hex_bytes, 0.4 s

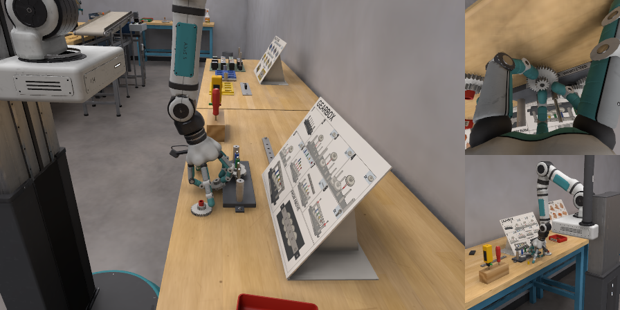R -29 495 809, 37 93 2, 89 -37 26, 32, tips 0 -24 133, 114 -37 128, 14 19 133, -14 19 133, -113 -37 129. Base. Camera 1372, 2 44 90, 100 -3 0

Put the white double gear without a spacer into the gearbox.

800800800800800800DFF80085A8007E18068217CC7BE80B8337BD7FF800800800800800800
